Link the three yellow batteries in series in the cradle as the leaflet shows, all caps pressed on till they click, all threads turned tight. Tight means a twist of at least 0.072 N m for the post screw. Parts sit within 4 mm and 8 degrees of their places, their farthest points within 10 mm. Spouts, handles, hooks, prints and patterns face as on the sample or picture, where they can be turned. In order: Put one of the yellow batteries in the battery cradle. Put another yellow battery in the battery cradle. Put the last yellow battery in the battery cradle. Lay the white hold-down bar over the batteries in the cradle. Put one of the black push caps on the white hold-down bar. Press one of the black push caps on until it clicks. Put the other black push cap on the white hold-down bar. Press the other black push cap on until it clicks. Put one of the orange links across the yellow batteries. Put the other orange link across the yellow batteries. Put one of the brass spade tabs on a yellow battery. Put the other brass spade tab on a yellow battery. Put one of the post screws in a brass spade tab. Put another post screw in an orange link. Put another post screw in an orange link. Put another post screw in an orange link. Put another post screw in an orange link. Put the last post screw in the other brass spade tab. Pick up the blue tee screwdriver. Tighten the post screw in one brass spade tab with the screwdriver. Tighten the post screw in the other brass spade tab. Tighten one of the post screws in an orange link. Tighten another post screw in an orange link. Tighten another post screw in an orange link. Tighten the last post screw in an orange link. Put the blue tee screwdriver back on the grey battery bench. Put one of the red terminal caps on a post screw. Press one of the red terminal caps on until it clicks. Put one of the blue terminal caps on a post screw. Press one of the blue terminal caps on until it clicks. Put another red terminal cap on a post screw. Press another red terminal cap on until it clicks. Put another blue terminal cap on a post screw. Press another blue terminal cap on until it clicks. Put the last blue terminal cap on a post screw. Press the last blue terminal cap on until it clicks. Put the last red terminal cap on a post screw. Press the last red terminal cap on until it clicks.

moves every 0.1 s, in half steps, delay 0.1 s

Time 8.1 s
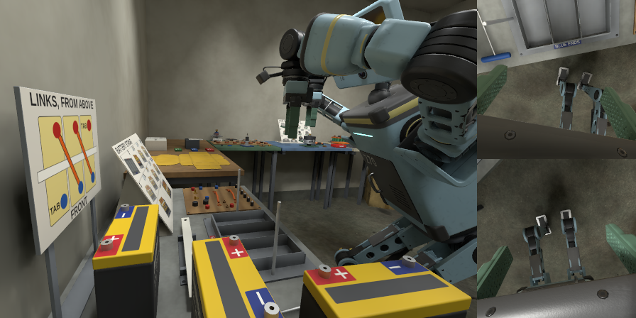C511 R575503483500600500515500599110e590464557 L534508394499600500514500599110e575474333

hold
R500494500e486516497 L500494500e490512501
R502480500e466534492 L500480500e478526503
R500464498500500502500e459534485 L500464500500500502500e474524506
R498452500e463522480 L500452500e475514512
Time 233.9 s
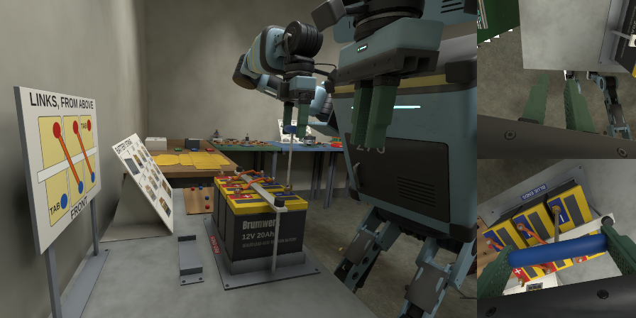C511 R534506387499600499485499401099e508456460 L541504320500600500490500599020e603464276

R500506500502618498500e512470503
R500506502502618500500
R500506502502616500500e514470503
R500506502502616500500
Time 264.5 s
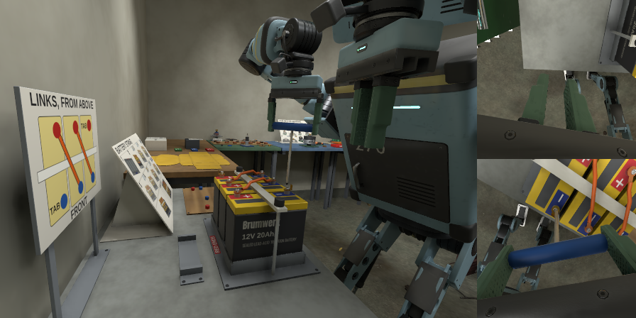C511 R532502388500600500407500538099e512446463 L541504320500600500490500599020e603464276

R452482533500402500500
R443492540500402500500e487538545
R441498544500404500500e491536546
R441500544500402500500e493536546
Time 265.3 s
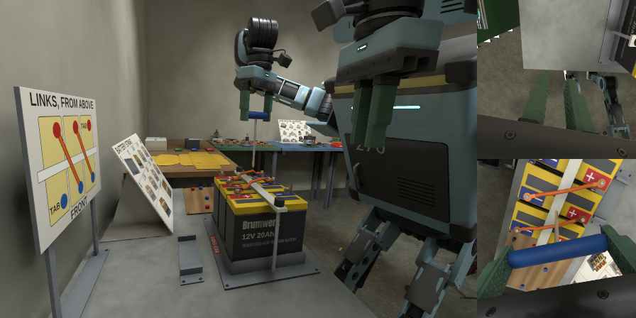C511 R508499405500600499452500412099e508462481 L541504320499600500490500599020e603464276

R443500542500406500500
R443502540500406500500
R445506539500408500500
R450508535500414500500e503518520
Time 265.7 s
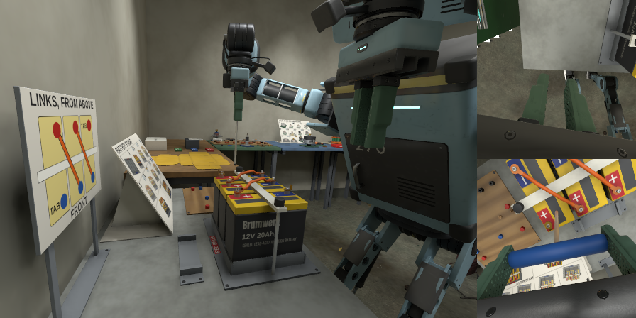C511 R496499414500600500520500402099e508468487 L541504320500600500490500599020e603464276

R464510526500430502500e505508518
R479508515500452502500
R491504507500476500500
hold
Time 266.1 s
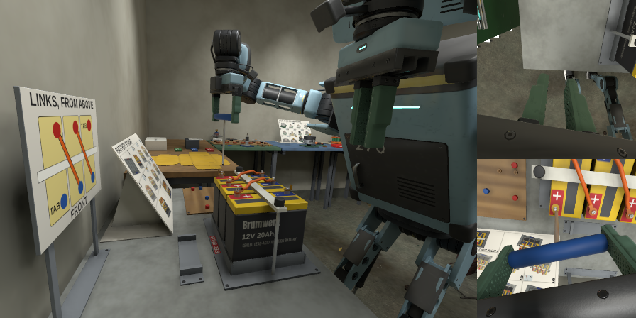C511 R489501419500600500561500421099e509470490 L541504320500600500490500599020e603464276

hold
R502510498
R502518496
R500520498
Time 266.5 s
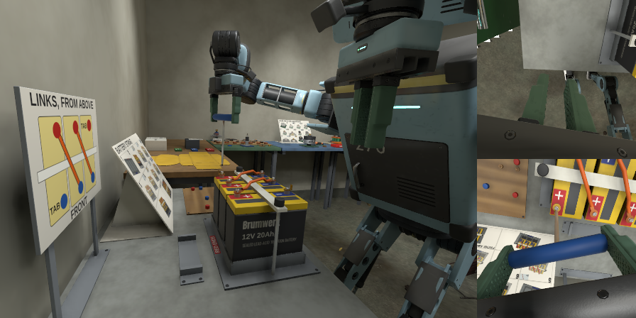C511 R489503419500600500562500421099e509470490 L541504320500600500490500599020e603464276

R500516498
R502514500
R502512500500504500500
R500508500500524500500
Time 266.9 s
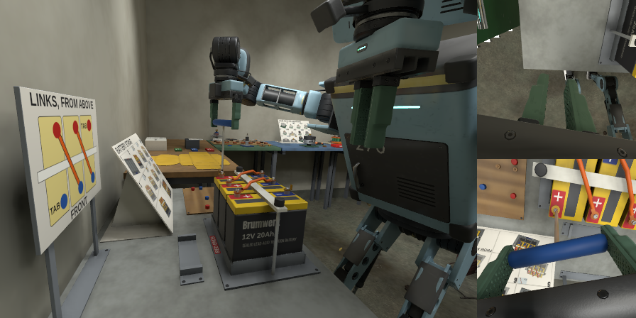C511 R489506419500600500561500421099e509472490 L541504320500600500490500599020e603464276

R500506498500552500500
R500506498500582500500e502492500
R500504498498604500500
R500502500498614500500
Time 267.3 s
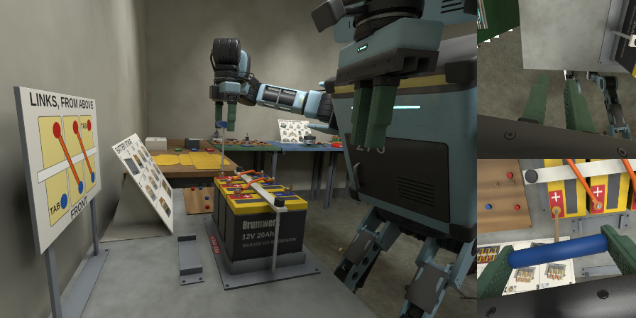C511 R489506418500600501520501402099e509471490 L541504320500600500490500599020e603464276

R498502498498618500500e502494502
R498502498500616500500
R500504498500616500500e504490504
R500502500500616502500
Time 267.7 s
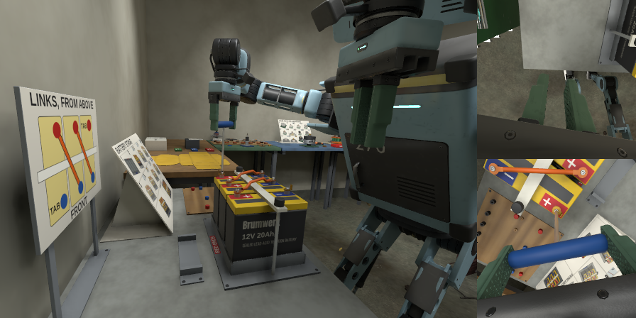C511 R489507418500600501437500422099e509469490 L541504320500600500490500599020e603464276

R500502500498616500500
R498504500498616500500e502492500
R498504500500616500500
R500504500500616500500e504488502
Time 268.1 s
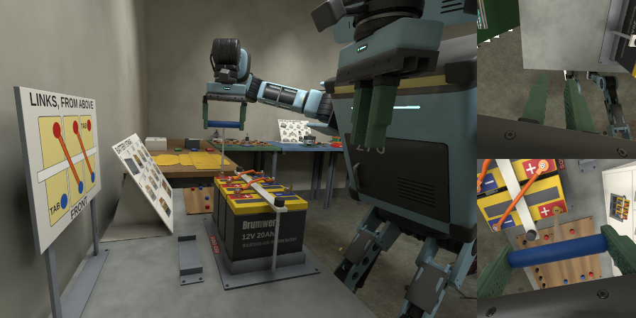C511 R489507418500600500400500499099e510467491 L541504320500600500490500599020e603464276

R500504500500616500500
R500504500500616500500
R500504500500616500500e504492504
R500504500500616500500
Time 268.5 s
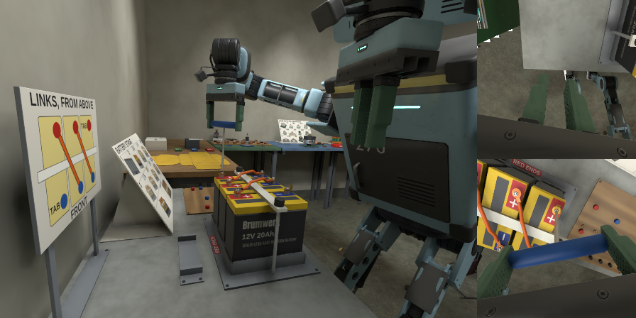C511 R489507418500600500435500576099e510465491 L541504320500600500490500599020e603464276

R500504500500614500500
R500504500500616500500e504490502
R500504500500614500500
R502504500500616500500e504490502
